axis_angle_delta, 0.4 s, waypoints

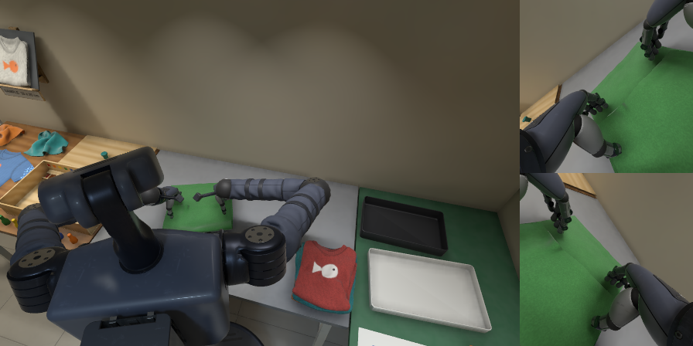R 534 -108 38, -2 0 -100, 98 19 -1, 73, tips 15 3 124, 21 91 125, 4 91 125, -13 92 122, -28 92 108. L 539 83 38, -2 0 -100, -97 25 2, 74, tips 15 -3 125, 21 -91 125, 4 -91 125, -13 -92 122, -27 -92 108. Base. Camera -252 -196 1020, 69 -7 -72, -11 -99 -2

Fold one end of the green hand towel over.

right position: 0.0 0.0 -0.7; rotation: -0.31 0.79 0.53 0.1; gripper: 7.5; thumb: 0.0 -0.1 0.0; index: 0.0 0.0 0.0; middle: 0.0 0.0 0.0; ring: 0.0 0.0 0.0; little: 0.0 0.1 0.0
left position: 0.0 0.0 -0.8; rotation: 0.30 0.94 0.17 0.1; gripper: 7.5; thumb: 0.0 0.1 0.0; index: 0.0 0.0 0.0; middle: 0.0 0.0 0.0; ring: 0.0 0.0 0.0; little: 0.0 -0.1 0.0
